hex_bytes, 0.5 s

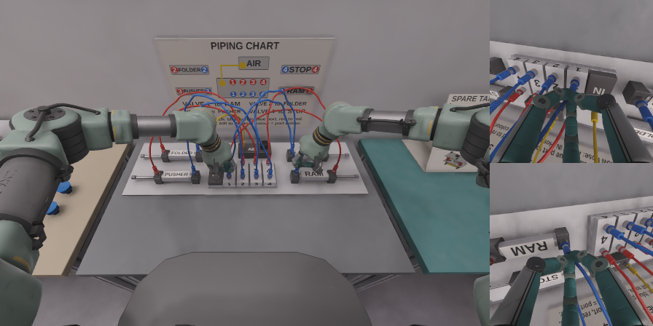R 190 564 470, -23 96 16, -79 -28 55, 0, tips 0 -4 142, 7 1 148, -6 1 148. L -62 567 450, 23 96 17, -78 28 -56, 0, tips 0 3 142, 6 -2 147, -6 -4 147. Base. Head 0 50. Camera 673, 0 77 64, 100 0 0

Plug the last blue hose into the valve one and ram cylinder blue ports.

7FC7F9820800800800EDE80077E86989A85F8C576C8558C97FD7FF803800800800BB78007F27F97F880B7F1800800800800800800800800
